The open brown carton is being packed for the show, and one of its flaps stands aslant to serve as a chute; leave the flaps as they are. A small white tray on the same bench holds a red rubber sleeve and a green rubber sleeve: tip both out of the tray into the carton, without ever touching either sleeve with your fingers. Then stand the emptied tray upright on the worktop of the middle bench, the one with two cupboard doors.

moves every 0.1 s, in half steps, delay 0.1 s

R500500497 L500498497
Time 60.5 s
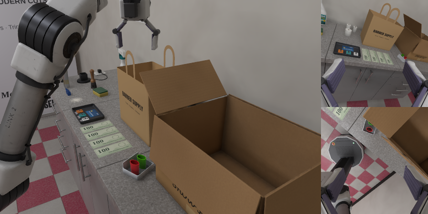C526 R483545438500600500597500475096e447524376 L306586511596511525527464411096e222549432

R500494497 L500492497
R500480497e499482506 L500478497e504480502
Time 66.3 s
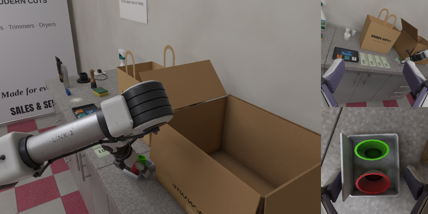C526 R478661443529588538580500440096e493562372 L306574511596511525527464411096e222537432

hold
hold
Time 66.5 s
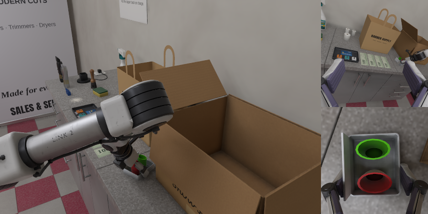C526 R478661443528588537580500440079e493561372 L306573511596511525527464411096e222537432

hold
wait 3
R499498496
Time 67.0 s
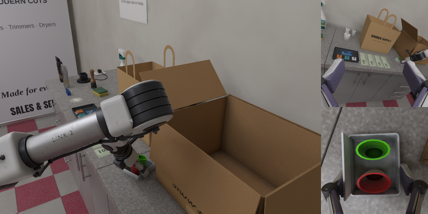C526 R478661443528588537580500440079e493561372 L306574511596511525527464411096e222537432

hold
hold
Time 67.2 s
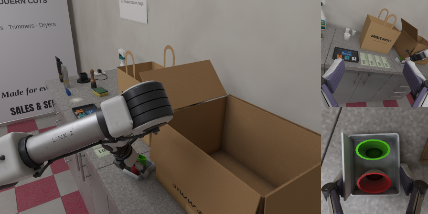C526 R478661443528588537580500440079e493561372 L306574511596511525527464411096e222537432

hold
R499488498
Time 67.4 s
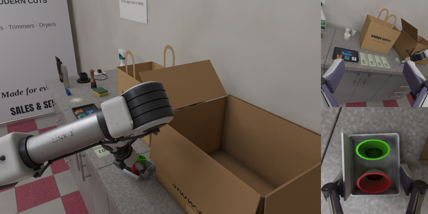C526 R478661443528588537580500440079e493562372 L306573511596511525527464411096e222537432

R497478502
R491462509502502499500
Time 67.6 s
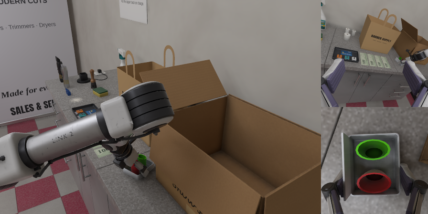C526 R478660443528588537580500440079e493561371 L306574511596511525527464411096e222537432

R486448518
R480432527500504500500
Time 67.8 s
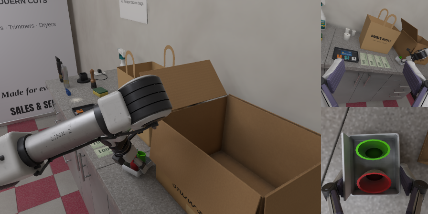C526 R477656444529588538579500439079e492558372 L307573511596511525527464411096e222537432

R475420535500508500500
R473408541500512500500
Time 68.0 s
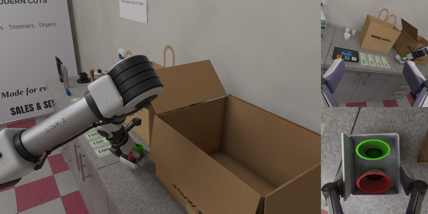C526 R474648448530588537578500437079e486549376 L307573511596511525527464411096e222537432

R471404542501516502500
R472402544501518502500
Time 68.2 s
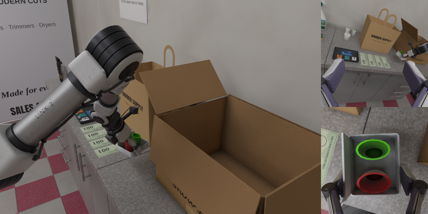C526 R472639452532588535575499433079e476536382 L306574511596511525527464411096e222537432

R475402545501520502500
R478400545502522499500
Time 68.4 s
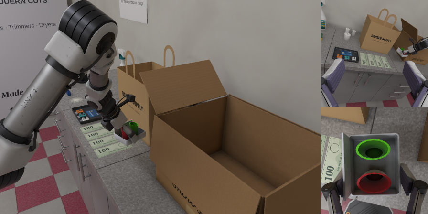C526 R469629457534588532570499428079e463524386 L306574511596511525527464411096e222537432

R480400544503524500500
R482398544501526502500
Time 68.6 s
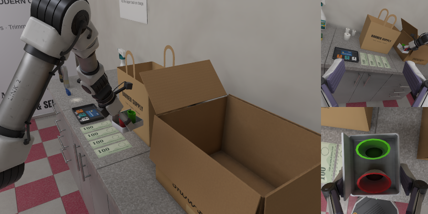C526 R466618462537588530563499422079e449516389 L306574511596511525527464411096e222537432

R486400542501528502500
R490402541501530502500
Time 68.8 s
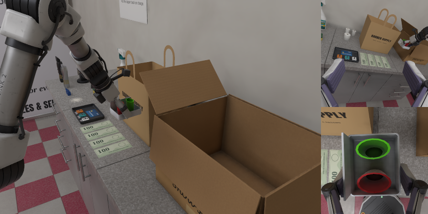C526 R464608466540588526555500416079e437511391 L306574511596511525527464411096e222537432

R493400539501532502500
R498402536500532500500
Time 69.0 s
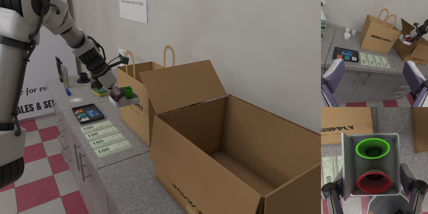C526 R463597471542588521545500411079e428509393 L306574511596511525527464411096e222537432

R503404532502534499500
R511408526502536499500
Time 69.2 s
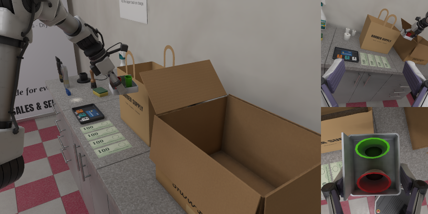C526 R463587475544588516534500406079e423508395 L306574511596511525527464411096e222537432

R518412522500536500500
R528418515500536500500
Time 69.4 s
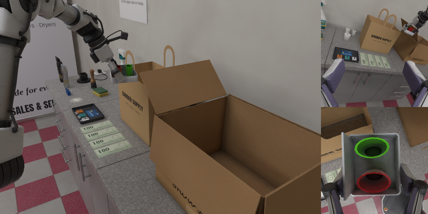C526 R463577478546588510521501402079e420509397 L306574511596511525527464411096e221537432

R537424508502538499500
R549432500503540498500
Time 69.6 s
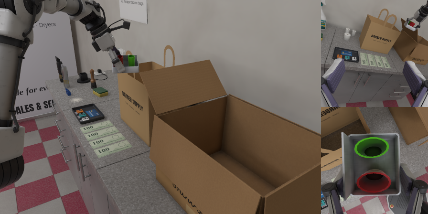C526 R466569480546589505508501400079e420510400 L306574511596511525527464411096e221537432

R560440492505538497500
R574450479506538498500
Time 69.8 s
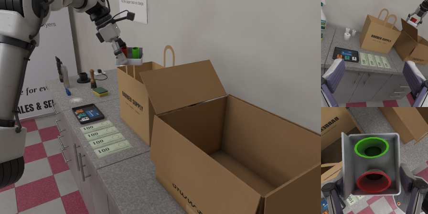C526 R471562480547588499494502400079e423512403 L306574511596511525527464411096e221537432

R584464470506536498500
R590478461507532500500
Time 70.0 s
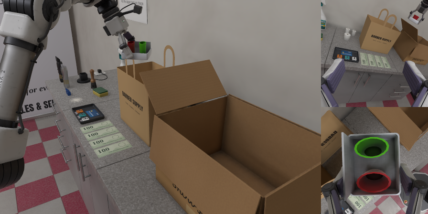C526 R478557478546589495481505402079e428514405 L306574511596511525527464411096e221537432

R588492457508526504500
R574500460507520507500
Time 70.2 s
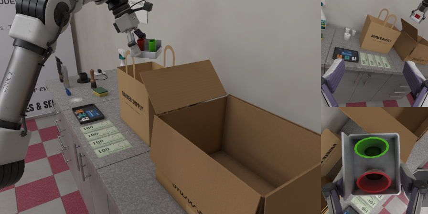C526 R487555474544589493471507405079e434516405 L306574511596511525527464411096e221537432

R561506464507514507500
R540506474506510505500
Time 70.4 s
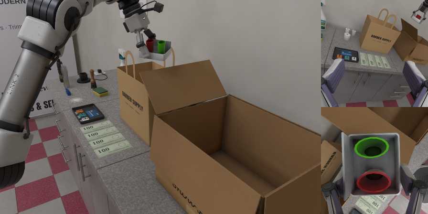C526 R495555471541591493464509407079e440517403 L306573511596511525527464411096e221537432

R524504483505506504500
R512502489
